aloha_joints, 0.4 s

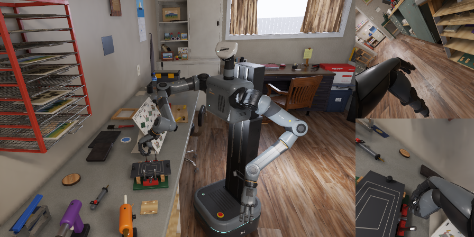R joints 81 33 -92 95 52 -89 124, 611 -18 852, 0 1 -100, 78 -62 0, 8, tips 17 34 123, 25 60 124, 6 56 124, -14 43 56. L joints -53 37 -9 116 -21 -43 84, 240 435 634, 0 0 -100, -71 -70 0, 96, tips 17 13 122, 29 -106 123, 6 -107 125, -18 -107 121. Torso joints 604. Base. Camera 902 1078 1568, -38 -83 -41, -90 43 -4
[-0.917, 0.646, -0.165, 2.025, -0.367, -0.744, 1.469, 1.00, 0.017, 0.013, 0.122, 0.029, -0.106, 0.123, 0.006, -0.107, 0.125, -0.018, -0.107, 0.121, 1.417, 0.568, -1.598, 1.649, 0.907, -1.548, 2.159, 0.08, 0.017, 0.034, 0.123, 0.025, 0.060, 0.124, 0.006, 0.056, 0.124, -0.014, 0.043, 0.056, 0.604, 0.000, 0.000, 0.000]

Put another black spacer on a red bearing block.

[-0.918, 0.646, -0.165, 2.025, -0.367, -0.744, 1.469, 1.00, 0.017, 0.013, 0.122, 0.029, -0.106, 0.123, 0.006, -0.107, 0.125, -0.018, -0.107, 0.121, 1.412, 0.569, -1.600, 1.647, 0.903, -1.543, 2.158, 0.00, 0.017, 0.042, 0.121, 0.025, 0.055, 0.123, 0.006, 0.051, 0.121, -0.013, 0.043, 0.057, 0.604, 0.000, 0.000, 0.000]
